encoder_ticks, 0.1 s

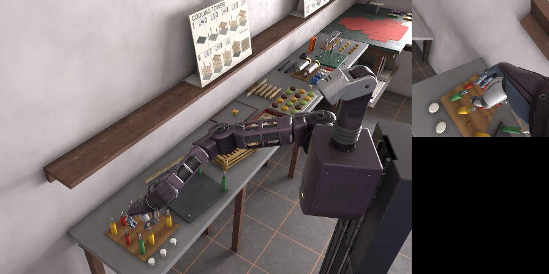R joints 79 4 -97 63 46 -69 80, 620 55 138, 0 -1 -100, 99 -14 0, 28, tips 13 19 105, 20 60 105, 5 60 105, -8 34 55, -18 33 50. Torso joints 746. Base. Camera 308 771 1090, 10 -78 -61, -99 -14 1
2942,2088,950,2768,2567,1268,2958,28,13,19,105,20,60,105,5,60,105,-8,34,55,-18,33,50,746,0,0,2048

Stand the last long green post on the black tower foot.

2924,2058,948,2723,2554,1286,2957,29,13,19,105,19,60,106,6,60,105,-8,34,55,-18,33,50,746,0,0,2048
